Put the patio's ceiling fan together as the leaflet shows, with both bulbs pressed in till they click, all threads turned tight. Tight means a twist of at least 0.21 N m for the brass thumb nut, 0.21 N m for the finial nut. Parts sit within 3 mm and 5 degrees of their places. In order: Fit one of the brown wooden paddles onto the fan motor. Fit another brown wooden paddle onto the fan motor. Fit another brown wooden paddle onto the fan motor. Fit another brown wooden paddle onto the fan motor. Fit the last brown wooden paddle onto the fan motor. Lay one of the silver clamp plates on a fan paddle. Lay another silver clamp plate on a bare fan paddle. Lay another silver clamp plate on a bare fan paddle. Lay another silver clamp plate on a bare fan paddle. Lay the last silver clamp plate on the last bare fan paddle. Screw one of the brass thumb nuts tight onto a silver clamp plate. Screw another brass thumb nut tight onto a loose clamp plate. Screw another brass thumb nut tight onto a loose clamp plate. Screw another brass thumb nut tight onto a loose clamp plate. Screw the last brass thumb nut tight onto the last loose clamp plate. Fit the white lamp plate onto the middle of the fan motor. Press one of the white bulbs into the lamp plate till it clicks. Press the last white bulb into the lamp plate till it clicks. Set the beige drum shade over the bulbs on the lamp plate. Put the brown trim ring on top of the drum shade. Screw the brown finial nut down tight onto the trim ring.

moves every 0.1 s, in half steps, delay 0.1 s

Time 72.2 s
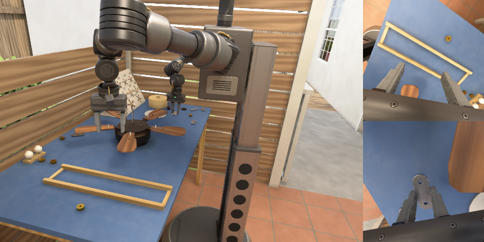C524 R499649615500600499405500531026e520560668 L442601440500600500400500496070e466512388

R436464387502486499500e308452397
R435468385501486497500e319434378
R437476384499486498500e345428369
R436484380500486500500e372446366
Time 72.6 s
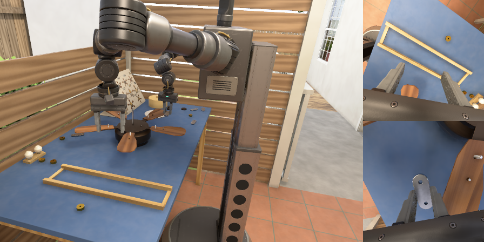C524 R486642593500600500402500522026e484553650 L442601440500600500400500496070e466512388

R436492382500486500500e405474372
R436498380500486500500e427494379
R433500379498484501500e437480378
R433502379498484501500e446472373
